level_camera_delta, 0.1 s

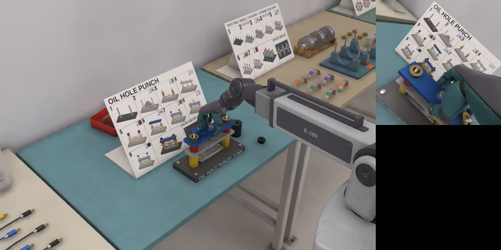R 77 902 1280, -2 100 -3, -79 0 61, 44, tips 15 17 122, 21 78 123, 4 76 124, -13 73 120, -28 72 108. Base. Camera 1858, 0 57 82, 100 0 0

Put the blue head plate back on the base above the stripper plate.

R500504500500500500485t504538485i499478496m500487497r500493499 B500500500
